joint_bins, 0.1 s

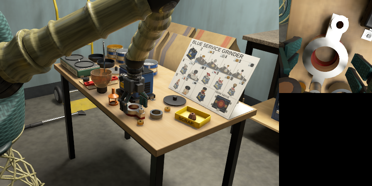R joints 130 41 30 124 -78 -50 -19, 605 -232 29, 0 0 -100, 99 -14 0, 96. Torso joints 557. Base. Camera -152 -1059 611, 63 66 -41, 73 -68 2

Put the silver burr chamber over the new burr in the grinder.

128 128 128 128 128 128 128 166 128 128 128 128
